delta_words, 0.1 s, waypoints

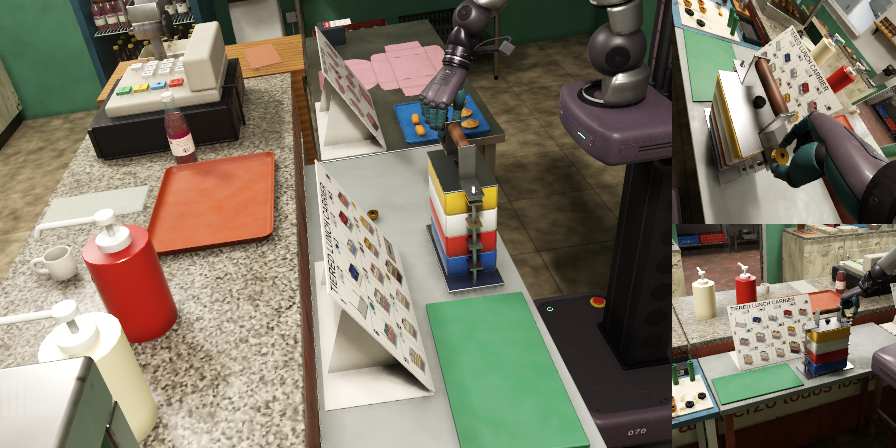R 158 621 1195, 0 100 0, -69 0 -72, 13, tips 14 25 125, 16 62 126, 6 45 69, -10 42 62, -21 41 56. Base. Camera 872, -7 56 82, 99 13 0

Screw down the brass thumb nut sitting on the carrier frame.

R away 1 tipaway 0 open 6t500496500i501505500m500500499r500500500l500500499 B500500500
